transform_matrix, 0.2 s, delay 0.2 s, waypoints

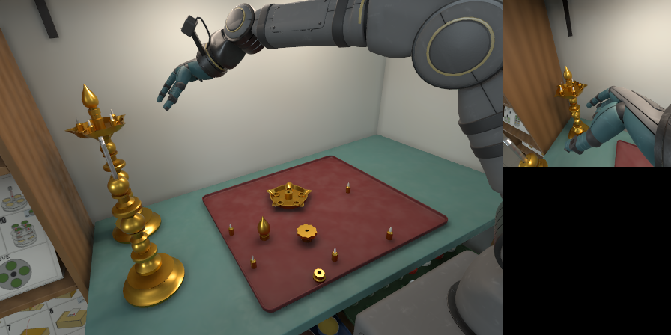R 561 353 1254, -3 76 -65, 100 3 0, 45, tips 12 0 105, 12 79 106, 6 36 62. Base. Camera -24 417 1378, 82 -33 -47, -42 -90 -10
matrix: -0.019 0.999 -0.029 0.561 0.649 0.034 0.760 0.353 0.761 -0.004 -0.649 1.254; gripper: 0.045; thumb: 0.012 0.000 0.105; index: 0.012 0.079 0.106; middle: 0.006 0.036 0.062
base: 0.000 0.000 0.000

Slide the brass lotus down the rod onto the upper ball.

matrix: -0.082 0.993 -0.090 0.563 0.641 0.122 0.758 0.250 0.763 0.004 -0.646 1.226; gripper: 0.046; middle: 0.006 0.037 0.061
base: 0.001 0.000 0.000
